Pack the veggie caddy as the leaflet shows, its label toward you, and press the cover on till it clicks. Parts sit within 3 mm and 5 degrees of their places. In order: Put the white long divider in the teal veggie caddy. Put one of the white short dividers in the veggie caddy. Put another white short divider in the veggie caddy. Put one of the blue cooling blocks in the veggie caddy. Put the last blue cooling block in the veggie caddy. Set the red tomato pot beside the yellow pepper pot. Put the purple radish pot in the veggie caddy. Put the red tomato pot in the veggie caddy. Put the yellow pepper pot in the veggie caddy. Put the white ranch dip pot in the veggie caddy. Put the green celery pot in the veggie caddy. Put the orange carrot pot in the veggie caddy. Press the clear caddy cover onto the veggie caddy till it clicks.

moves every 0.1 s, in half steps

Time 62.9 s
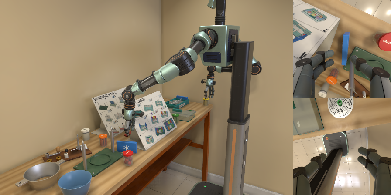C515 R628626712490599492565512575071t500455645i512544646m488544647e709564692 L474630556493598518476516404037t500528646i512474646m488474646e546533531

hold
hold
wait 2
R502500503 L501498502
hold
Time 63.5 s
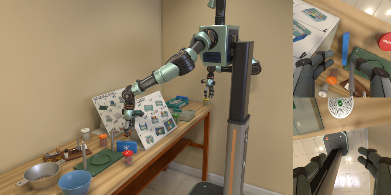C515 R628626713491599492565512575071t500455645i512544646m488544647e709565693 L474630556493598518476516404037t500528646i512474646m488474646e546534531

hold
R503500501
hold
L501506502
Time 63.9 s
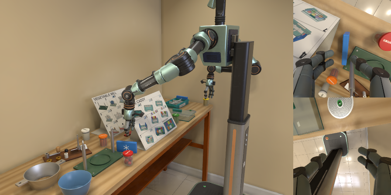C515 R628626713491599492565512575071t500455645i512544646m488544647e709564693 L474630556493598518476516404037t500528646i512474646m488474646e546534531

L501526502
L501544502
L501550502
L502540503
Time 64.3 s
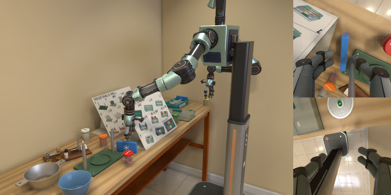C515 R628626713491599492565512575071t500455645i512544646m488544647e709564693 L474639556493598518476516404037t500528646i512474646m488474646e548545535

L504522502
hold
hold
L500500500500500493500t500497500i500502500m500502500
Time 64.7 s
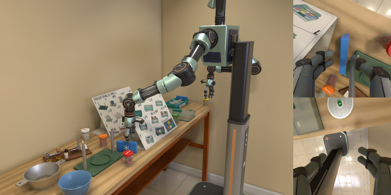C515 R628626713491599492565512575071t500455645i512544646m488544647e709564693 L474641556494598518476516404037t500528646i512474646m488474646e548548537

L498504501500500484500t500496499
L498518501500502484500t500487496i500509498m500509498
L499530503499502487500t500496499i500502500m500502500
L501534502t500490497i500508498m500508498
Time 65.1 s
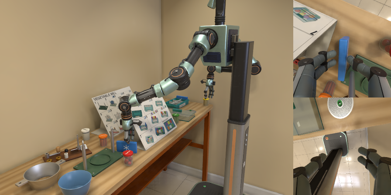C515 R628626713491599492565512575071t500455645i512544646m488544647e709564693 L473646556504598519477519404023t500519643i512479646m488479646e544555546

L502528503t500506502i500497501m500497501
L504514500
hold
L502498499i500498501m500498501
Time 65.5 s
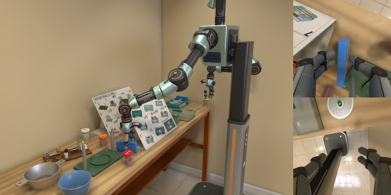C515 R628626713491599492565512575071t500455645i512544646m488544647e709564693 L474649556505598518477519404030t500524645i512477646m488477646e543557549

hold
hold
Lt500496500i500504500m500504500
Li500505500m500505500
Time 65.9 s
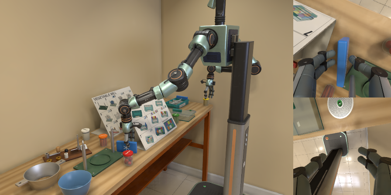C515 R628626713491599492565512575071t500455645i512544646m488544647e709564693 L474649556504598518477519404028t500523645i512478647m488478647e543557550

Lt500496500i500505500m500505500
Lt500496500i500505500m500505500
Lt500496500i500505500m500505500
Lt500496500i500505500m500505500
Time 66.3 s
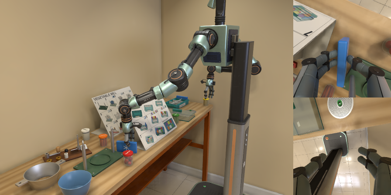C515 R628626713491599492565512575071t500455645i512544646m488544647e709564693 L474649556504598518477519404018t500518645i512484647m488484647e543557550

Lt500496500i500506500m500506500
Lt500495498i500505498m500505498
Lt500484493i500512495m500512495
Lt500474486i500520490m500520490
L501492502t500472485i500521490m500521490
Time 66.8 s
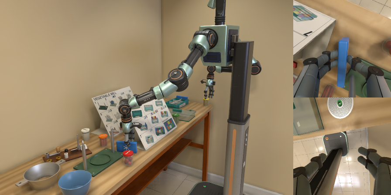C515 R628626713491599492565512575071t500455645i512544646m488544647e709564693 L474649556504598518477518404014t500517645i512486646m488486646e543557550

L501470502t500472485i500522490m500522490
L501442502i500521490
L501410502500504496500
L499388505499508491500
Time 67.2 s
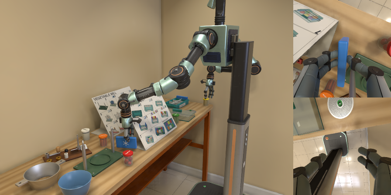C515 R628626713491599492565512575071t500455645i512544646m488544647e709564693 L473639557506598518477519405013t500516645i512486646m488486646e544551543

L492370510497514488500
L489364513496518486500
L485358518491518489500
L485360521485518495500
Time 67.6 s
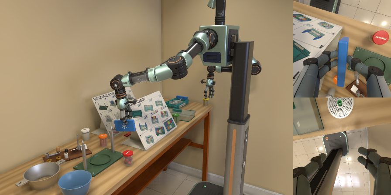C515 R628626713491599492565512575071t500455645i512544646m488544647e709564693 L471612559515598513468517407013t500516645i512486646m488486646e539537538

L483362529480516503500
L483366538478514511500
L485372556478514521500
L489382575479512527500
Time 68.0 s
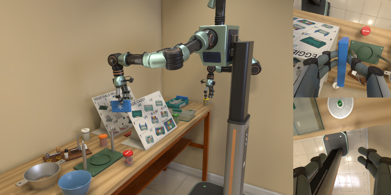C515 R628626713491599492565512575071t500455645i512544646m488544647e709564693 L467585566509600496457500410013t500516645i512486646m488486646e534527537

L500404596486512532500
L511424610496512533500
L524442616503512528500
L534460610508512521500
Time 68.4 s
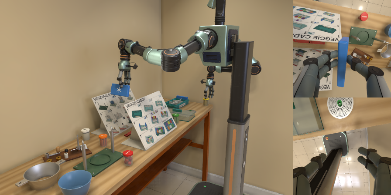C515 R628626713491599492565512575071t500455645i512544646m488544647e709564693 L467569587487599490452485414013t500516645i512486646m488486646e532532541

L532474588510510513500
L526484559509508506500
L516490530
hold
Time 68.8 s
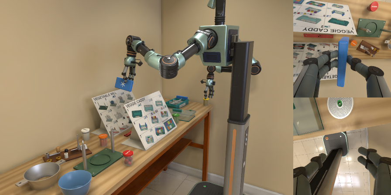C515 R628626713491599492565512575071t500455645i512544646m488544647e709564693 L472565601480598496448486416013t500516645i512486646m488486646e530540547

hold
hold
hold
B500499499
